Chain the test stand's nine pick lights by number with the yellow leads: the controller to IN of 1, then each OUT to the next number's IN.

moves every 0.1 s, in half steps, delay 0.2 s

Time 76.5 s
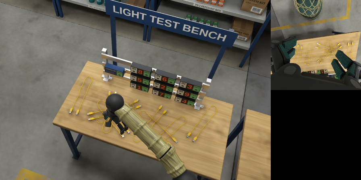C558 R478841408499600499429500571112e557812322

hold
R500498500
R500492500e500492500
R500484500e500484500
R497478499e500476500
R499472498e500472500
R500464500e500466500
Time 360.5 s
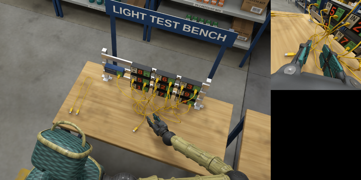C558 R533913450460548578589499546036e618822324

R490502498494484497500
R488500499494482497500
R488500499494482497500
R488502499495482496500
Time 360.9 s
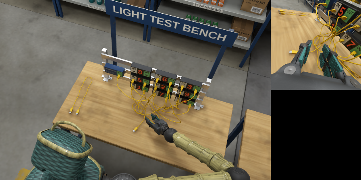C558 R531913450450553569581499559036e618816328

R490502498495482496500
R490502498495484496500
R488502499495484494500
R490502498495482494500
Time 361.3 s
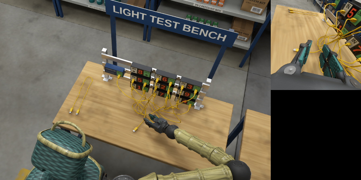C558 R529913449443557560572499569036e617810335

R491500500495482494500
R490502498495482496500
R480504497494472492500
R469512493488446481500e467440598
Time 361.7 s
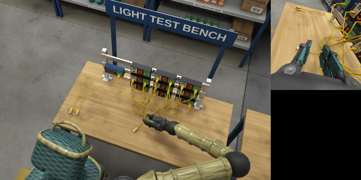C558 R527914449438561550562499578036e616803342

R461516495488428472500
R460522496491422469500
R459522494494422467500
R461526491499420467500e416450633
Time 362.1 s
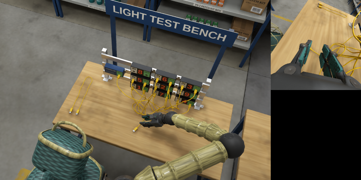C558 R521917448434574514518498598036e606790367

R462528492502422470500e409462626
R466532495506428472500e408468613
R469532496509434475500e414470594
R470530495511442478500e420478580
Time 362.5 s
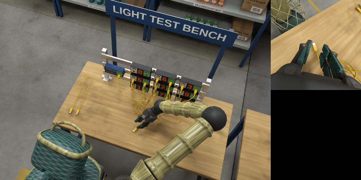C558 R513923446454587482461498592036e587781393

R473524496510452484500e433482562
R480518497507464487500e445488546
R490514498506476490500
R493508499504484495500
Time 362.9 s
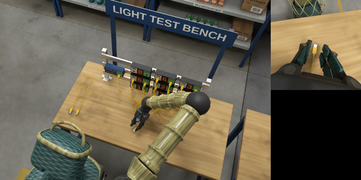C558 R508929445474593475430499571036e572778408

R495504498503490496500
hold
R497500499502498499500
hold
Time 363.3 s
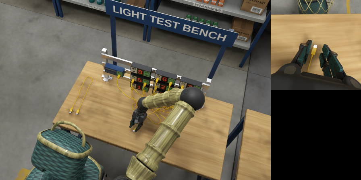C558 R507930445479595475424500565036e568777411

hold
hold
R502518499500504500489
R501536497500508500500
R501534497
